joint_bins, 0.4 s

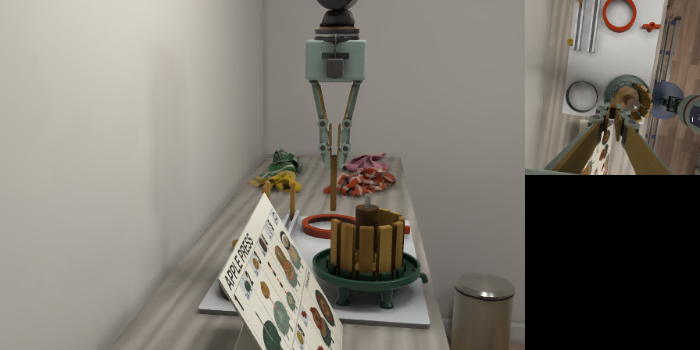R joints 7 21 108 0 51 84, 693 -79 301, 0 0 -100, -100 0 0, 10. Torso joints 157. Base. Camera 638 1205 558, 15 -96 -22, -99 -16 -1

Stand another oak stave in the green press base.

128 135 136 128 114 130 0 128 128 128 128
